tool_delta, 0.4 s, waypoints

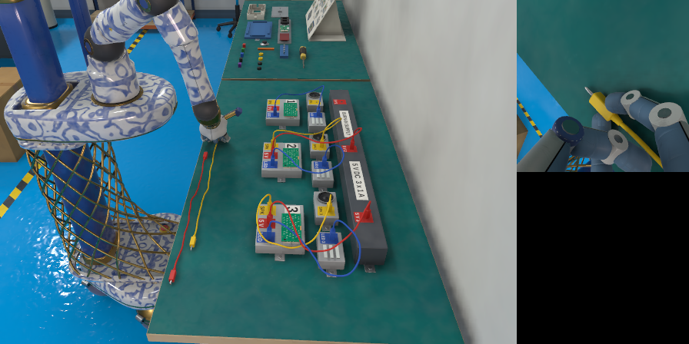R -150 764 1205, 3 78 63, -6 63 -77, 20, tips 0 28 103, 10 5 146, -12 5 147. Base. Camera 780, -1 61 80, 100 2 0

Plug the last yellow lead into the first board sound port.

R500500501500500500485t500500499i478495487m512500496
